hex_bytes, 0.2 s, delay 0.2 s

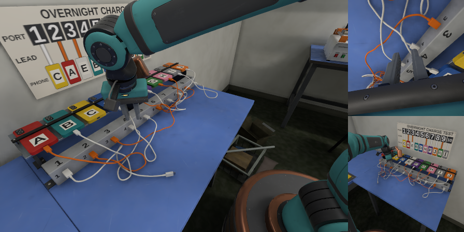R -134 283 390, -4 97 24, -99 -1 -15, 21. Camera 403, -1 59 80, 100 2 0

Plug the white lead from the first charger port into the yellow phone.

8F368B87589A876BEFCF6
